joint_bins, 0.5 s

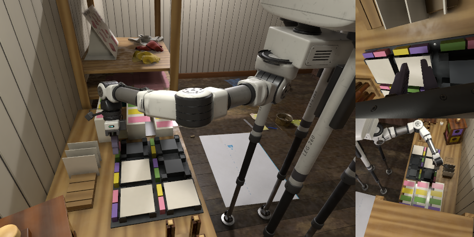R joints -32 96 102 88 -85 -94 -56, 792 -33 110, 0 33 -94, 1 -94 -33, 24. Torso joints 661. Base. Camera 697 601 659, -18 -81 -55, -98 19 4

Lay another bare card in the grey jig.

138 120 101 46 105 143 199 55 126 128 128 128
